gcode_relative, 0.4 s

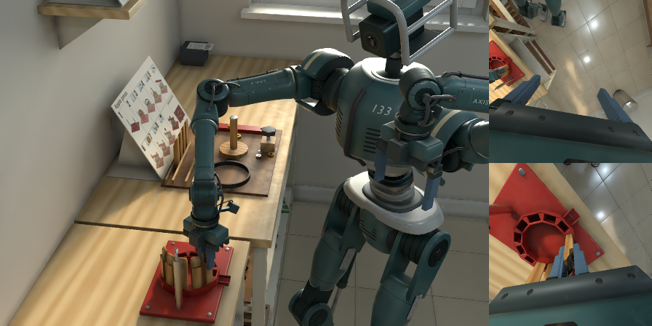R 517 -97 99, -1 1 -100, -26 96 1, 13. L 334 319 479, 0 0 -100, 0 100 0, 110. Base. Camera 1185 964 1158, -51 -69 -52, -81 59 1

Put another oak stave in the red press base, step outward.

T1 G91 G1 X-0.1 Y0.0 Z-3.0 A0.0 B0.0 C0.0 S28.0
